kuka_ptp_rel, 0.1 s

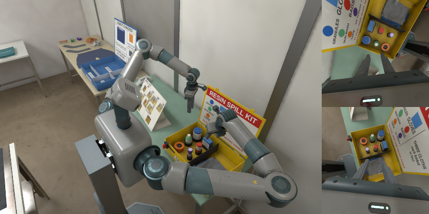R joints 98 53 -83 130 -83 73 14, 502 -143 1229, 18 39 -91, 91 -42 0, 50. L joints 126 26 -125 105 -61 67 3, 577 129 1212, 0 0 -100, -86 -50 0, 40. Torso joints 854. Base. Camera -165 -657 2094, 42 65 -63, 82 -57 -4

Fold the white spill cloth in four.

R: PTP_REL {A1 -0.04, A2 0.06, A3 0.00, A4 -0.05, A5 0.02, A6 -0.02, A7 -0.11}
L: PTP_REL {A1 -0.03, A2 -0.07, A3 0.01, A4 -0.08, A5 0.02, A6 0.02, A7 -0.01}
SET_base({forward -0.2, left 25.0, turn_left 0.05})
